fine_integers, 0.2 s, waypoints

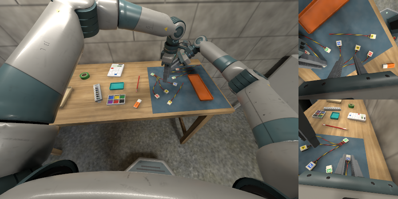R 768 -72 864, -8 71 -70, 99 11 0, 20. L 627 -59 910, 0 1 -100, -95 31 0, 40. Base. Camera 133 5 1313, 62 5 -79, 8 -100 0
76801,-7220,86434,-16470,-18352,-6829,1970,62696,-5909,90980,-18420,25437,97,4024,0,0,0

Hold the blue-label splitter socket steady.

74970,-9376,90434,-17313,-17768,-7223,0,62666,-5919,90976,-18418,25434,99,4024,-27,63,2
